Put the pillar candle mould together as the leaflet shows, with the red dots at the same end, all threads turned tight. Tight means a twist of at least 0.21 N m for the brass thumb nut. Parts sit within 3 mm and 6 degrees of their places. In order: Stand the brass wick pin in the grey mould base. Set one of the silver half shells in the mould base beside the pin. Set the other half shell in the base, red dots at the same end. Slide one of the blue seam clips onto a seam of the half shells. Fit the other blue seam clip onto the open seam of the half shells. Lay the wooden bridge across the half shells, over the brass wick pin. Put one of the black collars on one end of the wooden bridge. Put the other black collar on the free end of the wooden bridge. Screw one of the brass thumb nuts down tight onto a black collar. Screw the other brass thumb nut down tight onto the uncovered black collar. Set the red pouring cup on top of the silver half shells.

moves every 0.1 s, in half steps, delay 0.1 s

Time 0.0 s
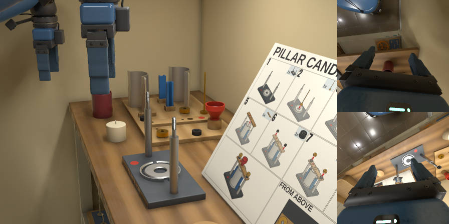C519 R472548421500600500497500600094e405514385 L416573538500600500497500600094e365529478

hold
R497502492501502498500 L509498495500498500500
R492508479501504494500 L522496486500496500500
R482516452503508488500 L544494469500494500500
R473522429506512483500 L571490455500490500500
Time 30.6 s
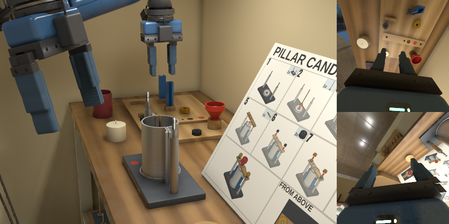C519 R468548379524597494537497593094e386529401 L495567516502600498596498527038e415524507

L516522609503500502500
L514522599
L510520578502502501500
L507518552
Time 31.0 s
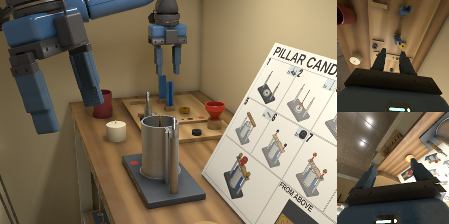C519 R468548379524597494537497593094e386529401 L498572537501600499596500527038e421521515

L505512528502500501500
hold
hold
hold
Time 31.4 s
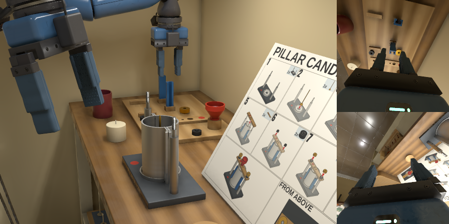C519 R468548379524597494537497593094e386529401 L499574544500600500596500527038e424519518

hold
L500516500
L501534503500498500500
L499540502
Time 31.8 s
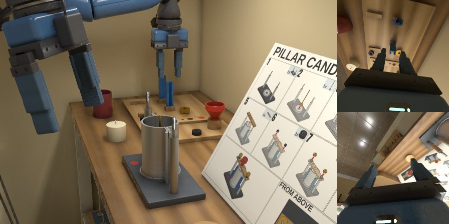C519 R468548379524597494537497593094e386529401 L499576544500600500596500527038e423519518

L500536500501500498462
L501522498
L500508500500500500500
hold
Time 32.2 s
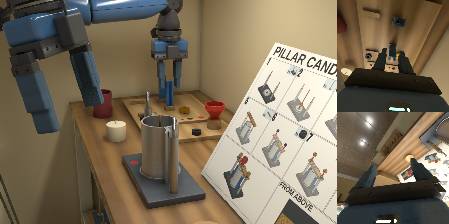C519 R468548379524597494537497593094e386529401 L499583544500600500596500527035e423519518

hold
hold
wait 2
L500484500
L499470497
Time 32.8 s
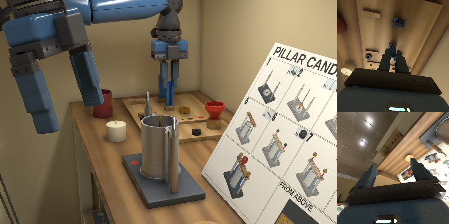C519 R468548379524597494537497593094e386529401 L499583545500600500596500527019e424519518

L498460492
L498456480501500498500
L499458453500500496500
L497462426501498494500
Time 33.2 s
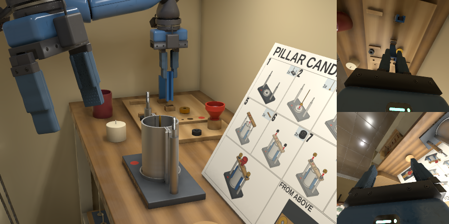C519 R468548379524597494537497593094e386529401 L499574541501600501596499527019e422520517

L494466404502498492500
L494466390501500491500
L495466386499500490500
L494466388500500488500
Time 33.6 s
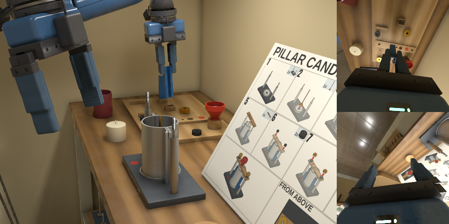C519 R468548379524597494537497593094e386529401 L498566520508600502596492528019e416523510

L494466388502500489500
L496466387502500489500
L495468386500500488500
L494468388501500487500
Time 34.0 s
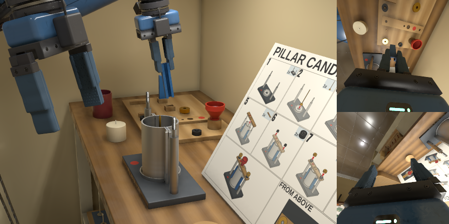C519 R468548379524597494537497593094e386529401 L496559495517599504594483528019e411525502

L494468388501498487500
L491470388504498486500
L483474393504500486500
L476480403503498488500
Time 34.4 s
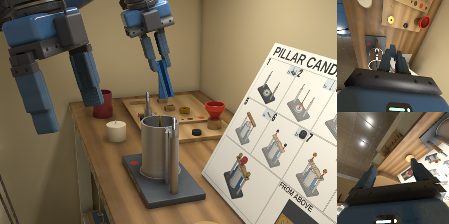C519 R468548379524597494537497593094e386529401 L494552470527596506592472528019e410525495

L464492423503496490500
L455506446506496494500
L460518470
L473522487503498499500
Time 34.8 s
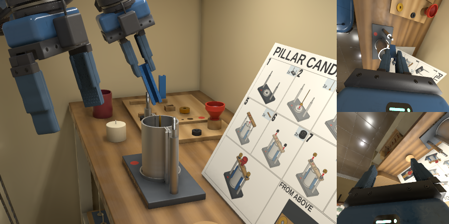C519 R468548379524597494537497593094e386529401 L486552455533594510589466530019e406526490

L489514496
hold
hold
hold
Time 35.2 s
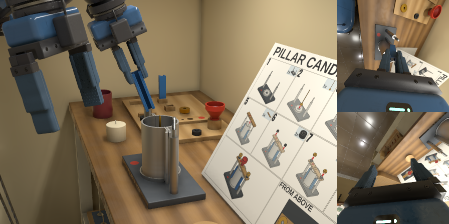C519 R468548379524597494537497593094e386529401 L484554454533594511589465530019e403526491

L500508500
L501516498
L503512499
L506504501499500502500
